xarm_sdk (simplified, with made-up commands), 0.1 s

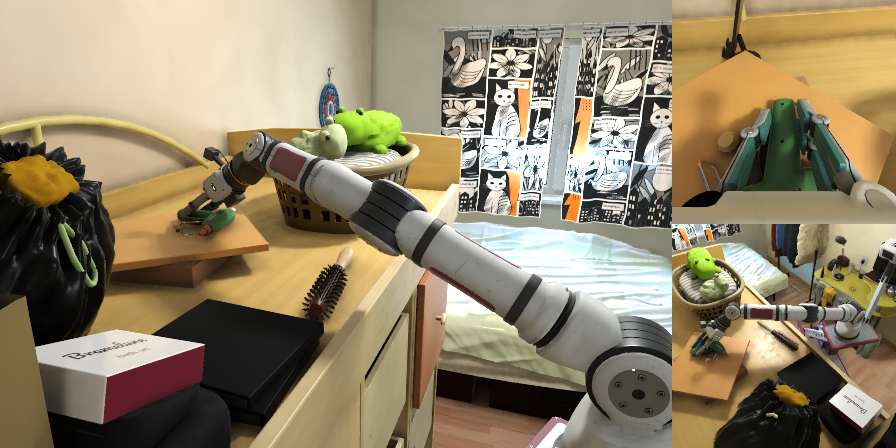R 323 -881 87, 24 -78 -58, -96 -29 -2, 32. Camera 916 145 402, -68 -67 -29, -70 72 -1
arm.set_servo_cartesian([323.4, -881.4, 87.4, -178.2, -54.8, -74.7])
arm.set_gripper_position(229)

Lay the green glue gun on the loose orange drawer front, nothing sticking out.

arm.set_servo_cartesian([323.8, -881.4, 87.4, -178.1, -54.7, -74.9])
arm.set_gripper_position(358)
